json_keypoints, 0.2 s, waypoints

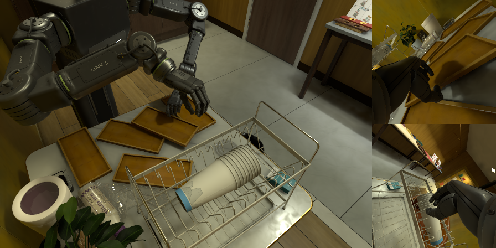R 620 -172 1097, 37 -15 -92, 91 24 33, 14, tips 13 26 105, 18 52 106, 3 52 105, -11 53 102, -23 55 91. L 378 44 786, 5 -26 -97, -17 95 -26, 15, tips 14 -19 90, 14 -59 92, 5 -36 62, -8 -34 56, -18 -32 50. Base. Camera 837 -573 1509, -37 59 -71, 85 53 0
{"right": {"points": [576.2, -154.3, 1207.4, 604.9, -176.0, 1091.7, 635.8, -167.9, 1102.7], "thumb": [13.1, 25.9, 104.5], "index": [17.8, 52.2, 105.5], "middle": [3.0, 52.4, 105.2], "ring": [-10.6, 53.1, 102.3], "little": [-23.4, 54.9, 91.5]}, "left": {"points": [372.4, 74.3, 902.1, 374.9, 60.4, 781.6, 380.8, 26.7, 790.9], "thumb": [13.9, -19.5, 90.5], "index": [14.3, -58.7, 91.8], "middle": [5.2, -36.4, 62.5], "ring": [-8.4, -33.6, 55.6], "little": [-17.7, -32.3, 50.0]}, "base": [0.0, 0.0, 0.000]}

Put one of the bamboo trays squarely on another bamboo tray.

{"right": {"points": [576.2, -154.3, 1207.4, 605.0, -176.0, 1091.7, 635.7, -167.9, 1102.7], "thumb": [12.9, 25.9, 104.5], "index": [17.8, 52.1, 105.5], "middle": [3.0, 51.9, 105.2], "ring": [-10.7, 53.5, 102.3], "little": [-24.1, 54.0, 92.0]}, "left": {"points": [371.7, 74.6, 885.4, 374.8, 57.5, 765.8, 379.3, 30.2, 773.2], "thumb": [14.0, -24.0, 90.4], "index": [14.3, -54.4, 91.8], "middle": [5.2, -36.2, 62.6], "ring": [-8.8, -33.8, 55.8], "little": [-17.5, -32.2, 49.9]}}
